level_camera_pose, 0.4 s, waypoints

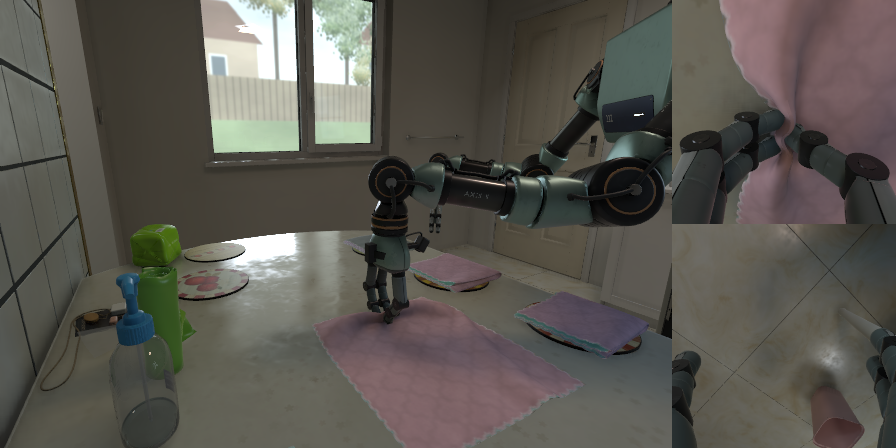R 376 322 1291, 0 100 0, -29 0 -96, 126, tips 0 -75 146, 12 74 147, -12 74 147. L 85 297 553, -1 100 1, 42 2 -91, 0, tips 0 8 145, 12 -8 146, -12 -9 146. Camera 1074, 0 24 97, 100 1 0
R594580573500600500471500404126t500500500i500500500m500500500 L521574388499600501542502409000t500500500i500500500m500500500

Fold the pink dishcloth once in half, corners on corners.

L522571386492598516542518411000t500498499i500504499m500504499
